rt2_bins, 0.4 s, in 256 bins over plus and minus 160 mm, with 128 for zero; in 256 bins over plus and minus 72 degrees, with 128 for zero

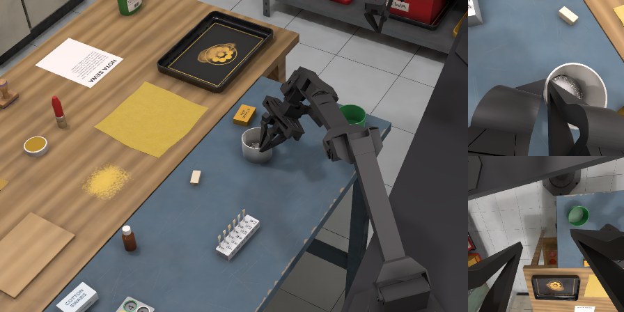R 311 -178 276, -1 -6 -100, -4 100 -6, 66. L 497 111 51, 35 46 -82, 72 -69 -8, 4. Camera -65 1333 1377, 33 -62 -71, -91 -42 -6

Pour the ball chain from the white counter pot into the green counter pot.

0 128 128 128 128 128 128 0 128 128 128 128 128 128 255
